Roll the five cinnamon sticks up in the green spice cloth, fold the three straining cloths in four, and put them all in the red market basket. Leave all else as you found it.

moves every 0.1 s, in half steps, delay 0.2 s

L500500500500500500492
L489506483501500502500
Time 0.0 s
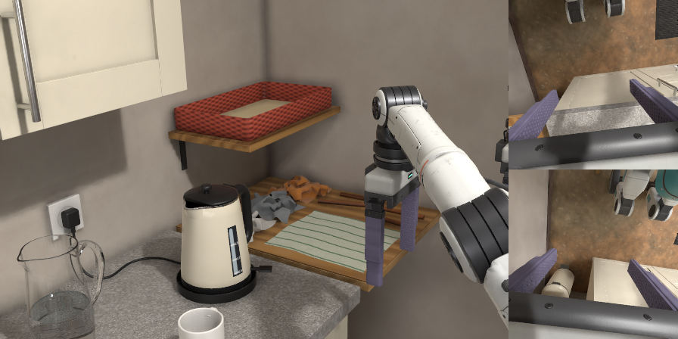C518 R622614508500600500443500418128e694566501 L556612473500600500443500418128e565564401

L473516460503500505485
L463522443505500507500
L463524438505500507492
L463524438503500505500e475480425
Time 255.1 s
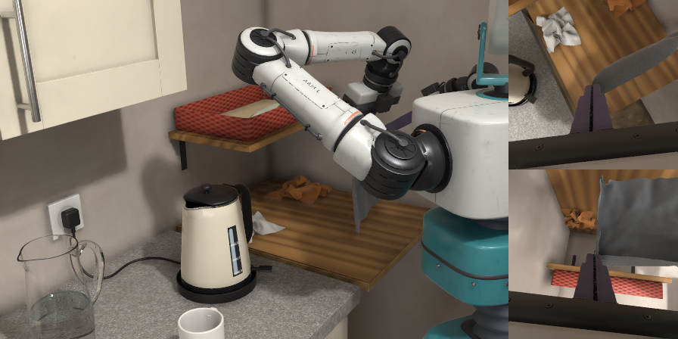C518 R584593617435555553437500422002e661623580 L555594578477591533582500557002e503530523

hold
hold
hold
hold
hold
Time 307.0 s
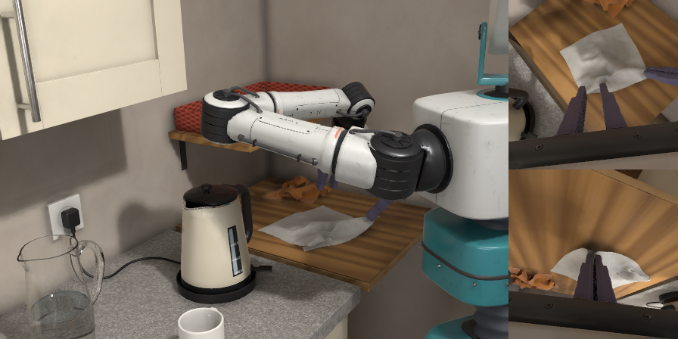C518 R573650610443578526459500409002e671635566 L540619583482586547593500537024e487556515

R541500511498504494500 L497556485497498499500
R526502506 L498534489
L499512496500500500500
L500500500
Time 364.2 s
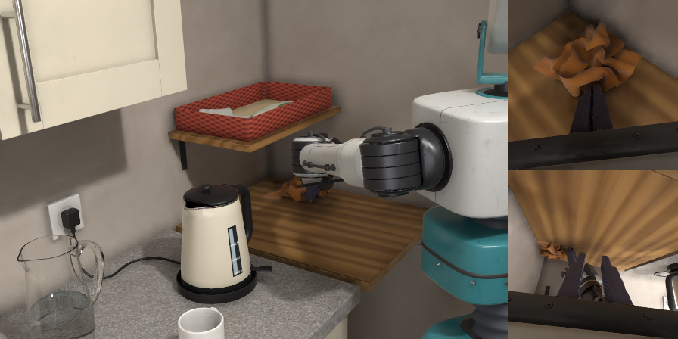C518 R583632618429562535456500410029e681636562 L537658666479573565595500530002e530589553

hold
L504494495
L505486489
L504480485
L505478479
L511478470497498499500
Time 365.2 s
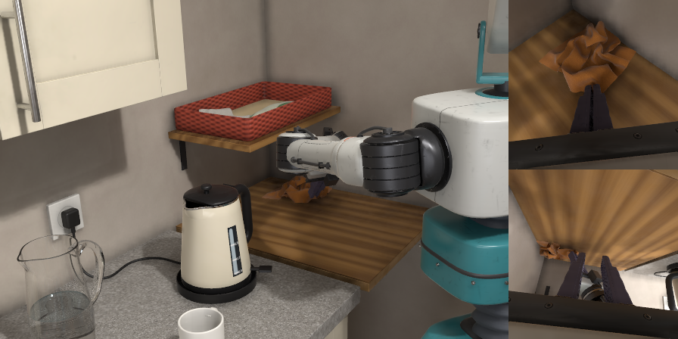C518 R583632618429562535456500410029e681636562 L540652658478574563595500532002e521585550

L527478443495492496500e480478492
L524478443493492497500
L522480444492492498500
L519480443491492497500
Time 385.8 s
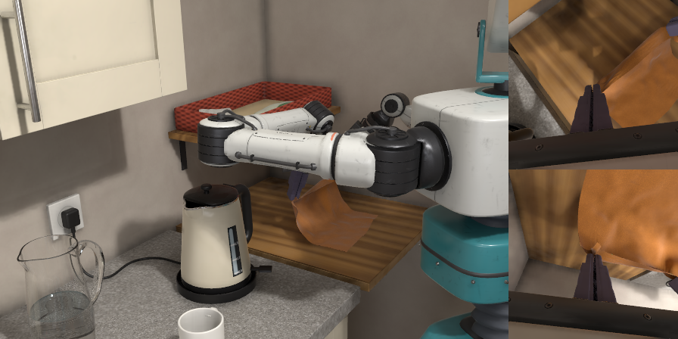C518 R549631640440576523463500407002e645611584 L522631602481587546592500538002e485567514

hold
hold
hold
Le501480502
Le505466504
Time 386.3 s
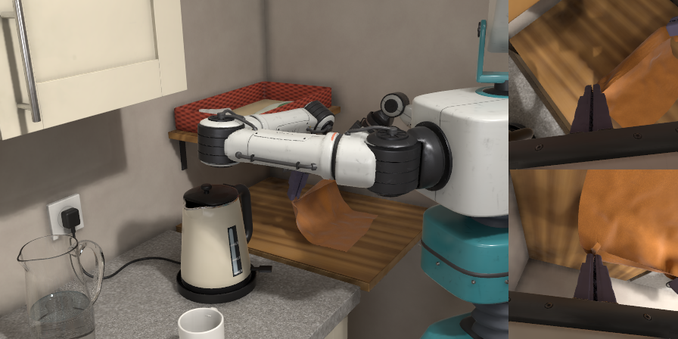C518 R549631640440577524463500407002e645611585 L522631602481587546592500538002e485567514

hold
hold
Le500492500
hold
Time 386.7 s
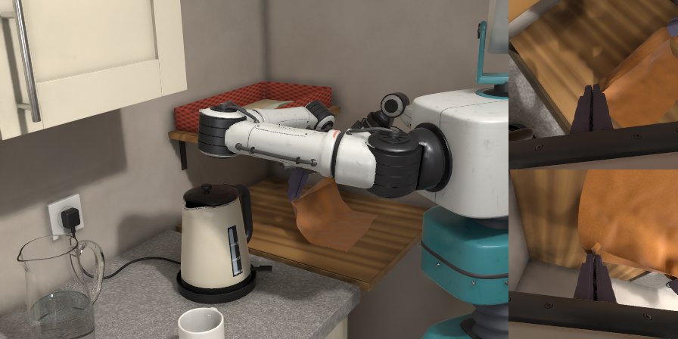C518 R549631640440577524463500407002e645611585 L522631602481587546592500538002e486563515

hold
hold
hold
R502512503500504500500 L512514497500496500500
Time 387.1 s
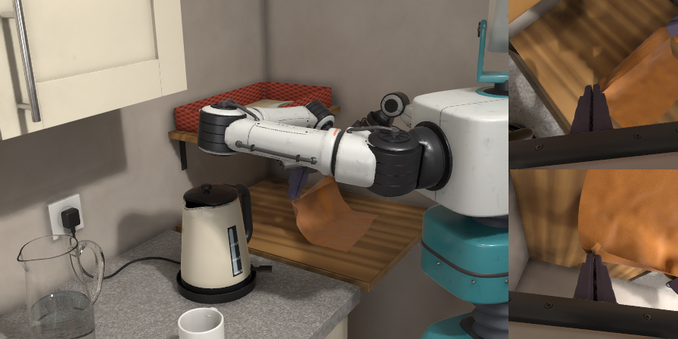C518 R549631640440577524463500407002e645611585 L522631602481587546592500538002e486562514

R506524508500508500500 L524528493499492498500
R508530509499508498500 L528532491497490499500
R509526506499508498500 L529530490497490499500
R519522499 L533526487
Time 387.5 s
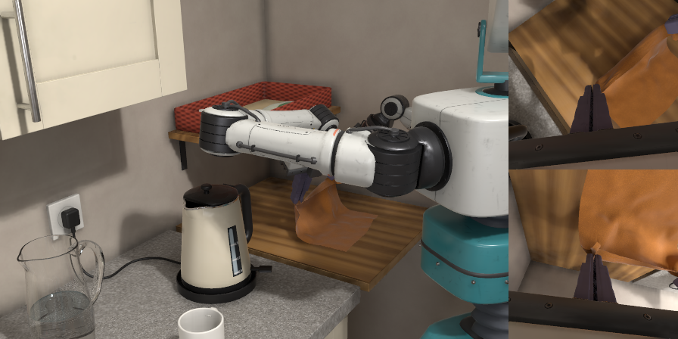C518 R550633641441577525461500408002e645612584 L524634601480587545591500541002e487563517

R530522491500502500500 L537522487497500499500
R539522486 L539520486496500498500
R540522485499500498500 L538522484496500498500
R542526483 L541526482496500498500
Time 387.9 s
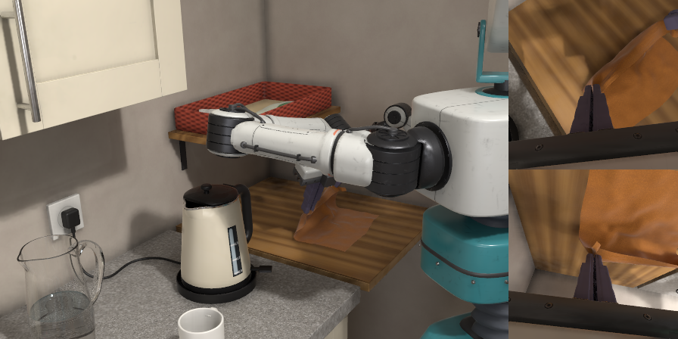C518 R554639641443577527457500410002e649616582 L532640599479588543589500545002e490565522

R544532482499500498500 L544532482
R544536482499500498500 L542536483497500499500e519512528
R539534483 L539536483496500498500
R531530486499500498500 L531530486
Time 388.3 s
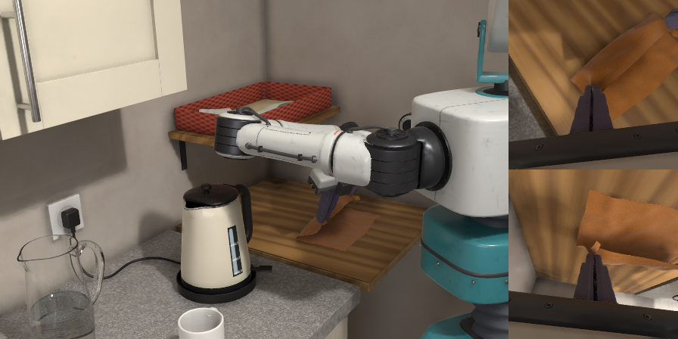C518 R563644637443578527457500410002e657622579 L541645595480589541589500545002e493568528

R524526489 L524526486497500499500
R519524489 L521524488
R519524489 L518522490
R516522491 L517522489499500498500
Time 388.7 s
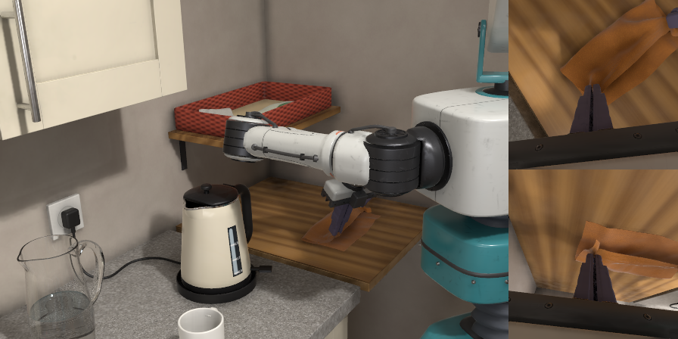C518 R570651634444578527457500410002e664627575 L548652591480590539589500545002e497572532

R514518493499500498500 L513518491
R509510496 L507510495
L503504498
hold
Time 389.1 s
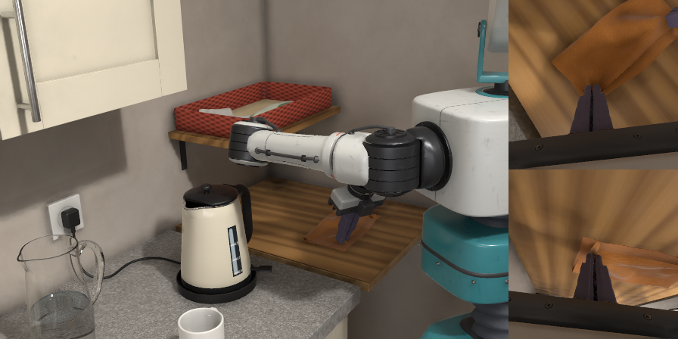C518 R574655632444579526457500410002e668630573 L551656590481590538589500545002e498575534

L500500500
R500502500
R507502500 L502500499
R516504499500500500510 L506502498500500500507
R513502498500500500507 L506502498
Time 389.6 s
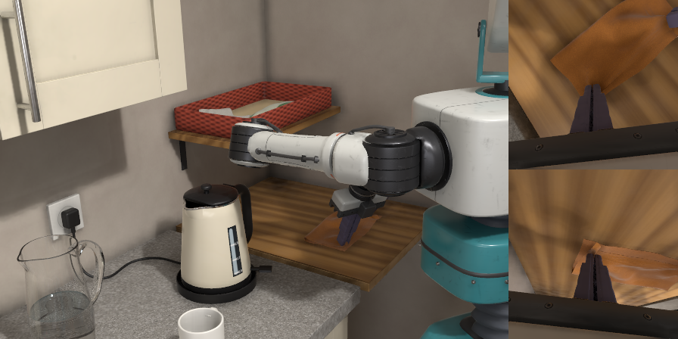C518 R574656631445579526457500410002e669630572 L552657589481590538589500545002e499575534

hold
hold
R498500501500500500504 L500500500500500500508
hold
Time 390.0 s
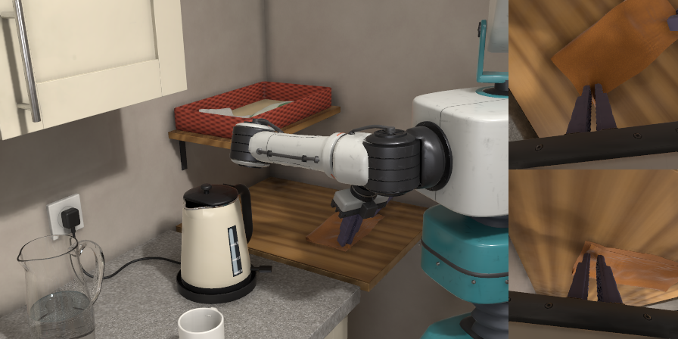C518 R577657631445579526457500410012e671630572 L553658589481590538589500545008e499576535

R500500500
hold
R500500500500500500508 L500500500500500500508
hold
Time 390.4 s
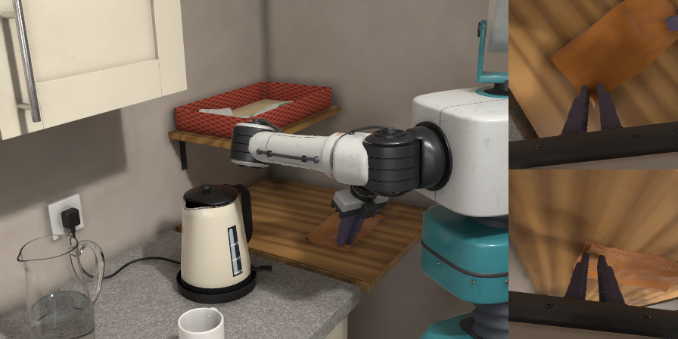C518 R577657631445579526457500410016e671630572 L553658589481590538589500545016e499576535

hold
hold
R502486499 L498486501
R502472499500502500504 L498472501500498500500
R503464498 L498466501500498500503
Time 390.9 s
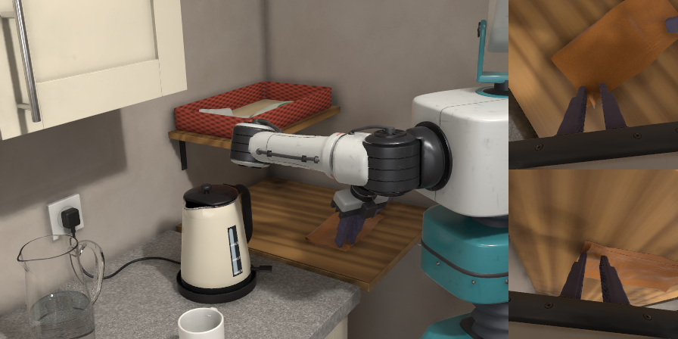C518 R577657631445579526457500410024e671630572 L553658589481590538589500545024e499576535

R502464496500502500500 L495464503497496499500e497472499
R501472487499504498500 L485468517496490498500
R499482477498504497500 L479472534492484496500
R497488471498504497500 L473476542491480494500
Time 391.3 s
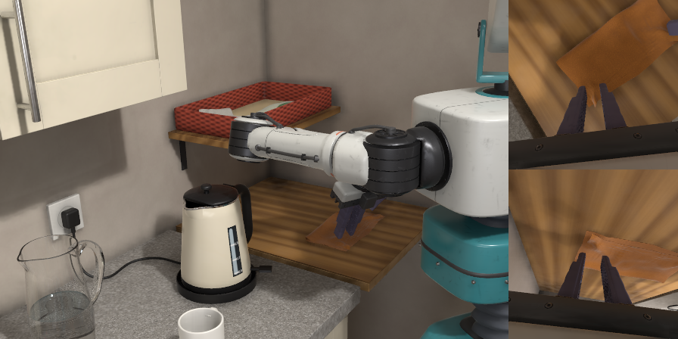C518 R577650631445579527456500410028e670629574 L552651589481591537589500546024e499571534

R496490466498504497503 L469478548491480494500
R492492464498504494500 L471480549491480494500
R491492465498504494500 L476484550493480493500
R485496467498504497500e476508490 L487496548494482495500
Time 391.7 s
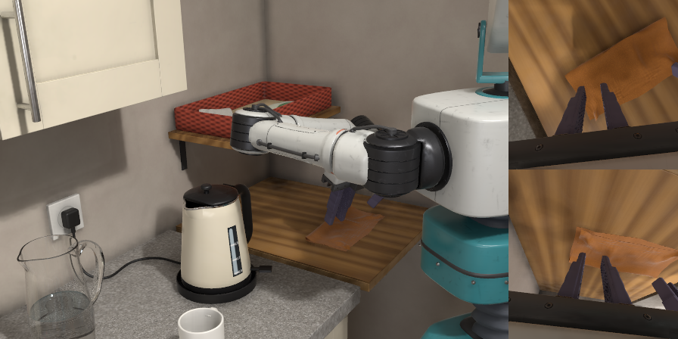C518 R577646625448581528453500412028e669629573 L546645598480594529581500558027e500568536

R479504466498504497500 L497506546495482496500
R476508465497504495500 L504512548498482497500
R476508465497504495500 L507514549498482497500
R476510465498504497500 L509518549498482497500
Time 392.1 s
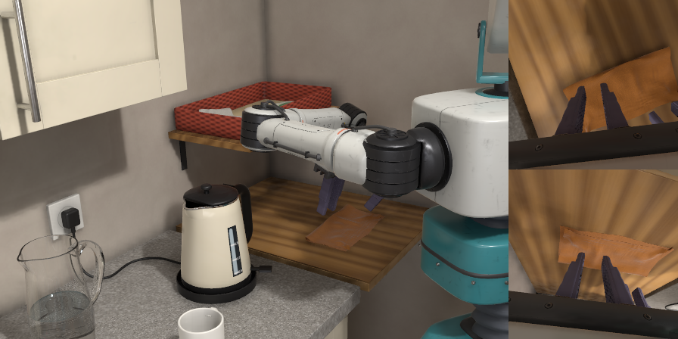C518 R573646617451583528450500414031e664631571 L543644609480596520572500570027e505569541

R477510467498504497500 L510520546498484497500
R485506479 L506512527499490498500
L501504509
hold
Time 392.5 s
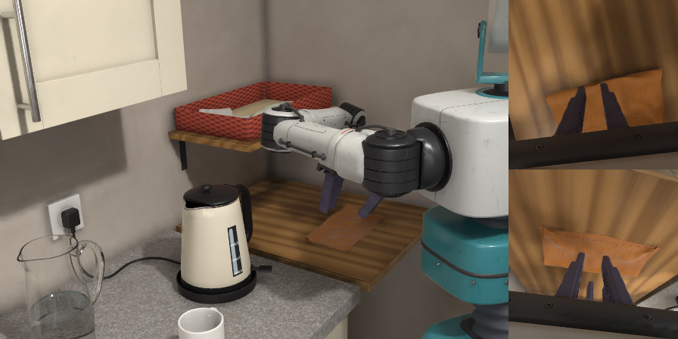C518 R568648609455585528447500415031e658631569 L545648619481597515562501579027e516572549

hold
R499516498 L504518502500498500500
R498530497499502498500 L511534505499496498500
R499534498 L512538507499496498500
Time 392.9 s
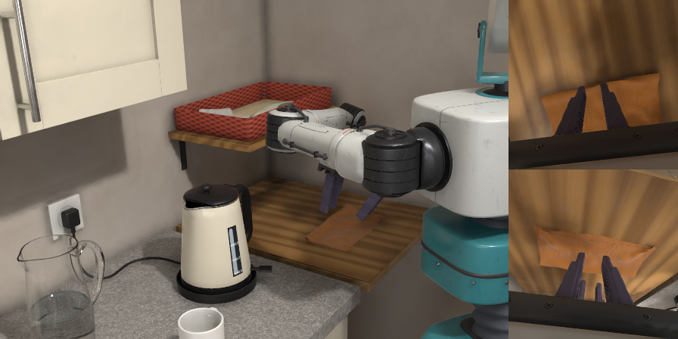C518 R568648608455585528447500415031e657631569 L545648621481597514561500580027e517573549

R497530499499500498500 L509534506501496497500
R499524498 L504526502
R499518498 L503518501
R502514499 L503514501
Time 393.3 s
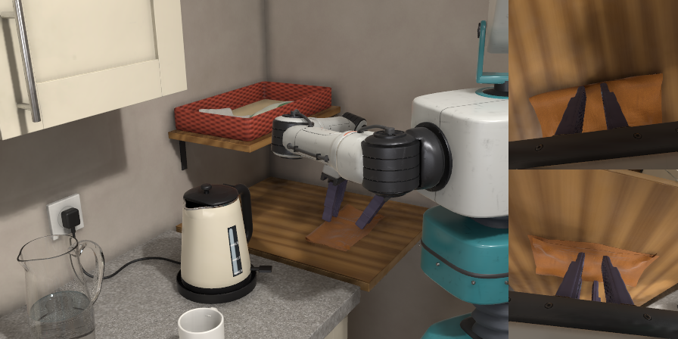C518 R567655608457586528446500416031e658633567 L548656622481597513558500581027e520577551

R501512502 L500512500
hold
R500502500 L500504500
R500502500500500500497
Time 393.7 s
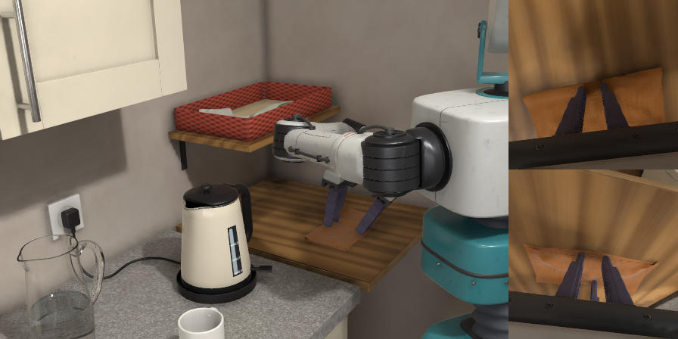C518 R567658608457586528446500416031e659634566 L548659622482597513558500582027e520579551

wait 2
R500502500500500500496
hold
R500502500500500500503
hold
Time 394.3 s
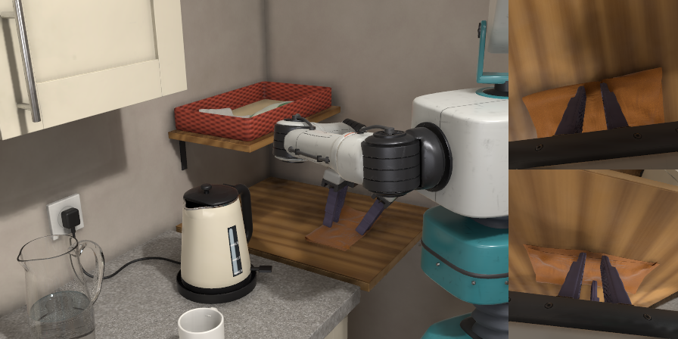C518 R567658608457586528446500416027e659634566 L548659622482597513558500582027e521579551

hold
R500502500499500498497 L497504499498500501497
L497504499498500501508
R498502501500500500497 L500504500500500500500
hold
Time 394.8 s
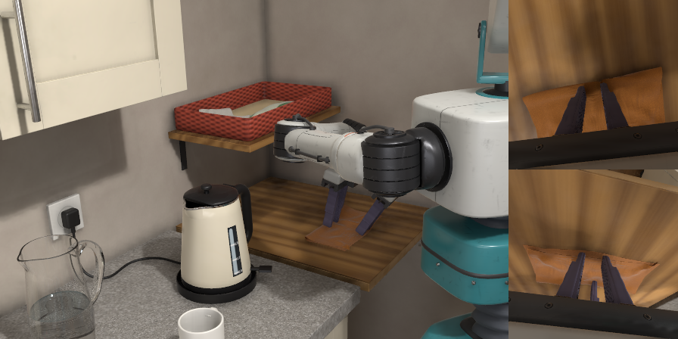C518 R567658608457586528446500416030e659634566 L548659622481597513558500582027e521579551

hold
R501502502500500500497 L497504499500500500497
R501502502500500500497
hold
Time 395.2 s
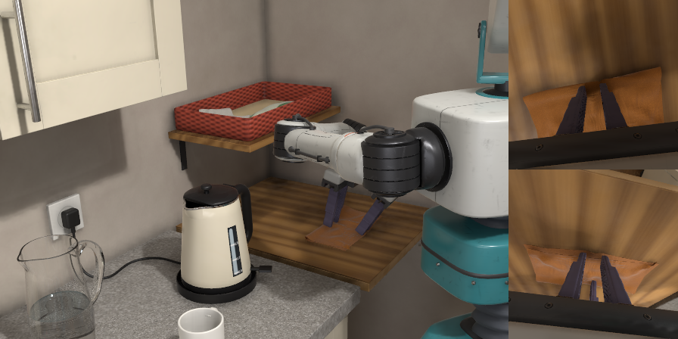C518 R567658608457586528446500416027e659634566 L548659622482597513558500582025e521579551

L500504500498500501497
R500502500499500498508
R500502500499500498497 L500504500500500500497
R498502501500500500497
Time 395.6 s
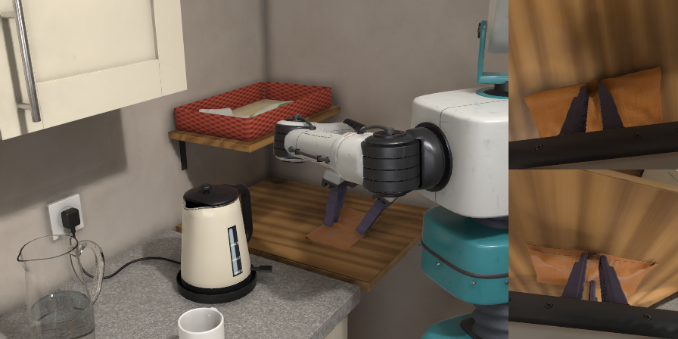C518 R567658608456586528446500416021e660634566 L548659622481597513558500582019e521579551

L499504498500500500497
hold
R500502500500500500497 L497504499500500500497
R500502500500500500497
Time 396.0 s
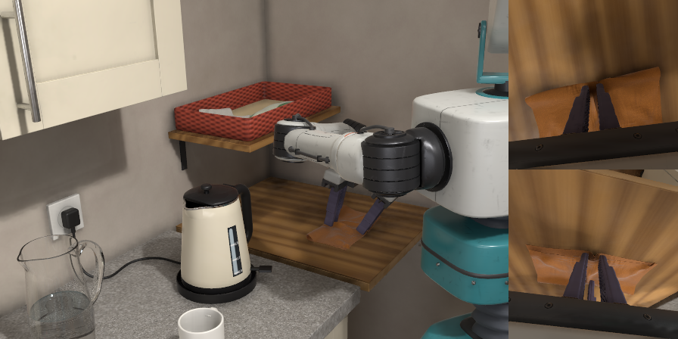C518 R567658608457586528446500416018e659634566 L548659622481597514558500582014e521579551

L500504500497500499497
hold
R500502500500500500497 L500504500500500500497
R500502500500500500497
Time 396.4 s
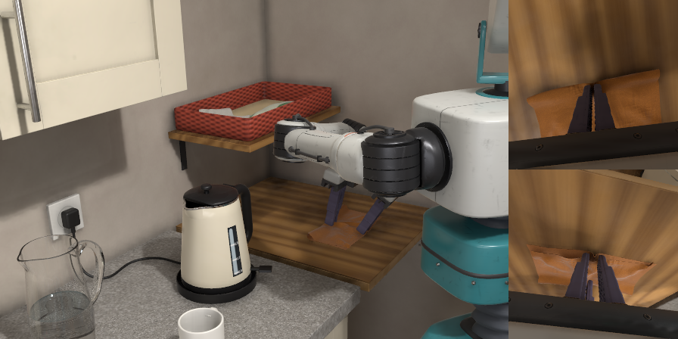C518 R567658608457586528446500416019e659634566 L548659622482597513558500582006e521579551

hold
hold
R500502500497500499497
R498502501499500498497 L500504500500500500508
